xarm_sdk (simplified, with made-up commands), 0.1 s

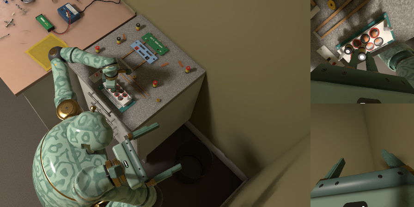R 349 -234 745, 99 3 10, 3 -100 -2, 110. L 389 354 70, 0 0 -100, -46 -89 -1, 22. Base. Camera 187 -447 1508, 22 39 -89, 90 -43 4
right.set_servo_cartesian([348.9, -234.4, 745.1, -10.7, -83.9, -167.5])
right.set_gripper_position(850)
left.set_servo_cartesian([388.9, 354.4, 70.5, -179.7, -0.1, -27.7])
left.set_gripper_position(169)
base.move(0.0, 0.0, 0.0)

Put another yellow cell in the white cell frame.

right.set_servo_cartesian([349.2, -234.4, 745.0, -10.7, -83.9, -167.5])
left.set_servo_cartesian([389.4, 354.5, 58.9, -179.7, -0.1, -27.7])
left.set_gripper_position(123)
